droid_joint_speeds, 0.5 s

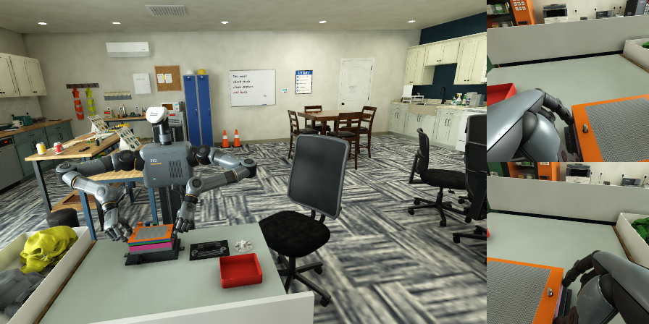R joints 49 80 -61 129 46 -46 99, 561 -126 894, 3 52 -85, 98 -17 -7, 27, tips 14 17 123, 26 77 125, 6 44 75, -13 40 67. L joints 48 68 -59 128 40 -56 101, 560 73 894, 4 -51 -86, -98 -17 5, 26, tips 14 -17 124, 26 -77 125, 6 -44 75, -13 -40 67. Torso joints 560. Base. Camera 1587 237 1491, -95 14 -28, 15 99 -4

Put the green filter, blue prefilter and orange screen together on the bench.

[0.00, 0.01, 0.01, 0.01, 0.01, 0.00, 0.00, 0.71, 0.008, -0.003, 0.000, 0.001, -0.002, -0.001, 0.000, 0.000, 0.000, 0.000, 0.000, 0.000, 0.00, 0.00, 0.01, 0.01, 0.00, -0.01, 0.00, 0.70, 0.007, 0.003, 0.000, 0.000, 0.000, 0.000, 0.000, 0.000, 0.000, 0.000, 0.000, 0.000, 0.000, 0.000, 0.000, 0.000]
